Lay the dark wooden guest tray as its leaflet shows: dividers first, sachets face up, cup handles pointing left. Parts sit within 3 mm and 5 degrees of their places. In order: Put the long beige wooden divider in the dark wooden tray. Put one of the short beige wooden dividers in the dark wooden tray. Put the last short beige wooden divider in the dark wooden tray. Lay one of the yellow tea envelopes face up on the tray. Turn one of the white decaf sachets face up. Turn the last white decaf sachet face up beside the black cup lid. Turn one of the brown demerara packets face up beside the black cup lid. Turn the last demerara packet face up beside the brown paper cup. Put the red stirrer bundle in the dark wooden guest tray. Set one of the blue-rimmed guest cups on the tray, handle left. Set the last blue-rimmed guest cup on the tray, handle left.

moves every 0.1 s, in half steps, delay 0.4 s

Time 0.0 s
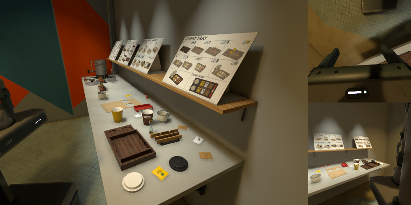C522 R378558344500600500493500600110e315462392

hold
B501500502
B502500506
B505500512
B507500518
B510500524
B512500530
B514500535
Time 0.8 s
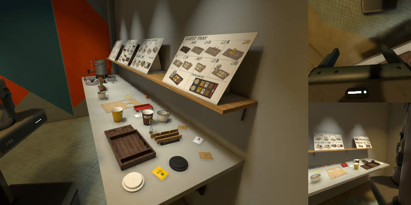C522 R380558345500600500492500600110e316462392

R502500502 B516501541
B518501546
B521501550
B523501554
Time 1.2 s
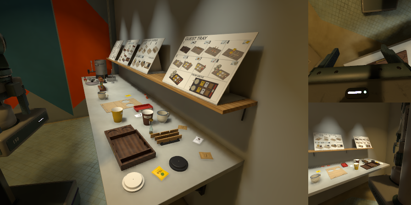C522 R390558353500600500484500599110e322462395

B524501559
B526502564
B528502568
B529502571
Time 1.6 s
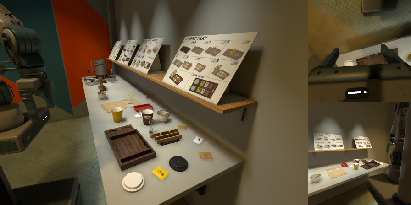C522 R404558370500600500470500595110e331462402

B530502574
B532502578
B533503581
R502500502 B534503583
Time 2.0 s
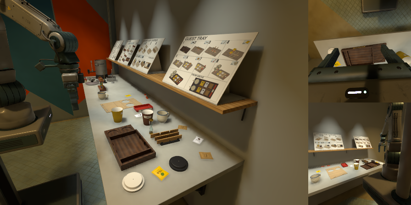C522 R420558396500600500452500588110e342462412

B535503584
B535503584
B536503587
B536503588
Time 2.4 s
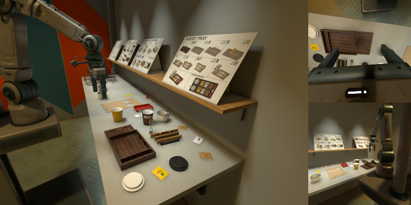C522 R432558430500600500432500574110e352462428

B536503588
B536503588
R498500500 B536503588
B536503587
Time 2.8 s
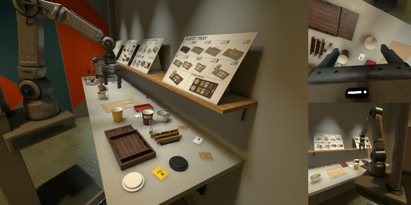C522 R435558469500600500416500554110e359462446

B535503586
B535503584
B534503582
B533503579
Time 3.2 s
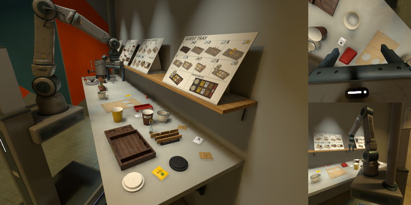C522 R428558508500600500405500531110e360462466

B532503576
B530503573
B529503570
B528503566
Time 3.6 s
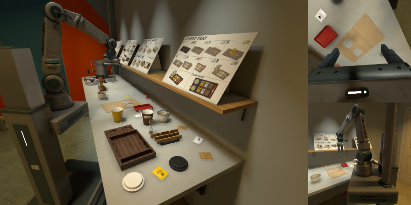C522 R412558542500600500400500506110e357462485

B526502561
B524502557
B522502554
B520502550
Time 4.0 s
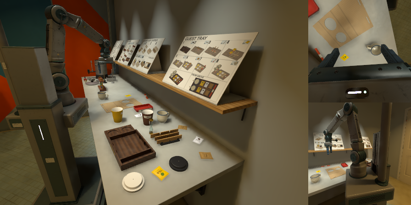C522 R392558568500600500401500485110e350462500

R502500500 B518502544
B516502539
B514502535
B512502529
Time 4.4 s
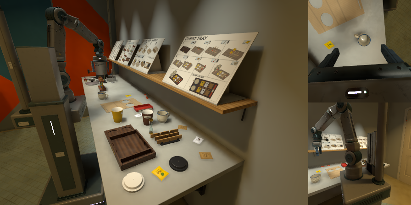C522 R374558584501600500405500469110e343462511

R500500498 B510501523
B507501517
R502498498 B504501512
B502501508
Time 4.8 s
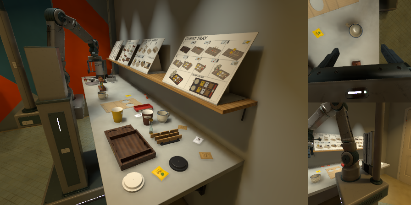C522 R361558593501600500409500459110e338462517

hold
hold
hold
B500500500
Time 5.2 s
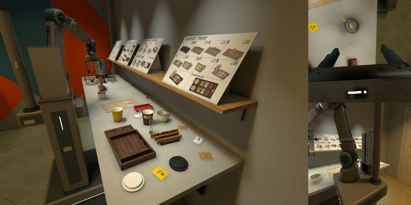C522 R356557596501600500410500456110e336462519

B499500500
B495500500
B490500500
B484500502
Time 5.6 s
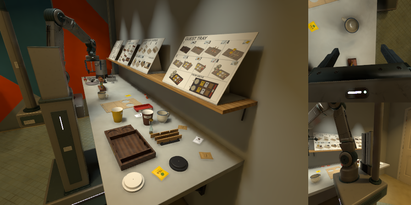C522 R356557596500600500410500456110e336462519

B479500504
B474500506
B469499507
B464499507
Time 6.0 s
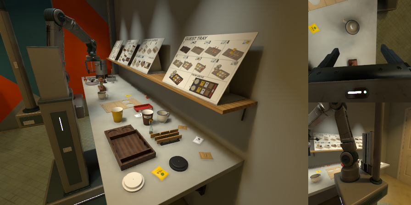C522 R359557592501600500410500457110e338462516

B459499507
B455499506
B451499506
B447499505
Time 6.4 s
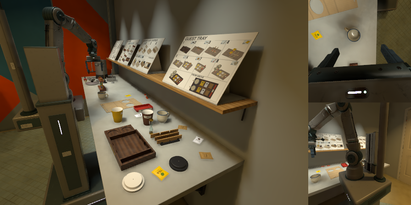C522 R364557581500600500410500457110e343462504

B443498504
B439498504
B436498502
B433499499
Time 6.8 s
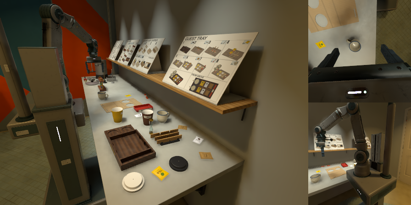C522 R373557562501600500410500457110e352462486

B431499499
B429499499
B427499499
B425499498
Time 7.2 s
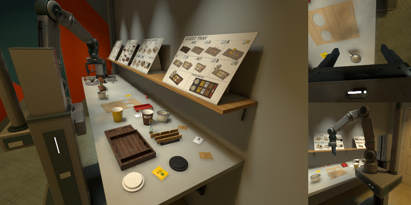C522 R384557539500600500410500456110e363462462

B424499498
B423499498
B423499498
B423500498
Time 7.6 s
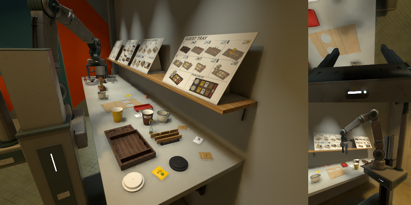C522 R397557511500600500410500456110e377462434

B424500498
B424500499
B425500500
B426500500
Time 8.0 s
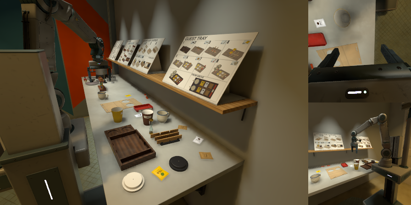C522 R412557482500600500410500456110e391462405

B428500500
B430499501
B433499501
B436500500
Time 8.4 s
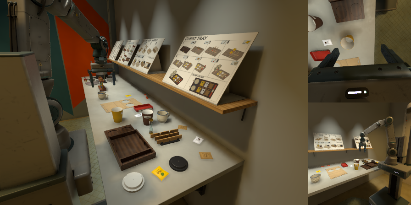C522 R426557453500600500410500456110e406462376

B439500498
B442500499
B446500500
B450500500
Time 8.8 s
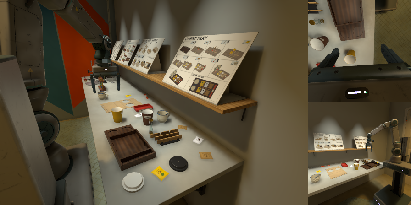C522 R438557428500600500411500455110e418462351

B454500500
B458500500
B463500500
B467500500
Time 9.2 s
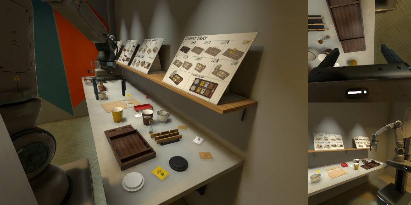C522 R449557407500600500410500456110e429462330

B472500500
B478500500
B483500500
B488500500
